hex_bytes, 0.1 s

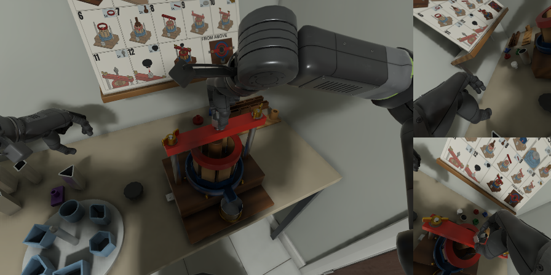R 30 298 331, 0 100 0, -28 0 96, 16, tips 13 24 124, 15 67 125, 6 45 63, -10 42 56, -22 42 51. L -332 398 345, 10 97 24, -36 26 -90, 44, tips 15 -17 125, 23 -77 126, 6 -76 125, -10 -41 66, -21 -39 60. Base. Head -13 43. Camera 579, 1 74 67, 100 -2 0

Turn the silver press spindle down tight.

80C8037FD8028115F2C967FE7E38018098148008008008008008008008008008008008008008008008008A0800800800800800800800800800800800800800800800800800800800800
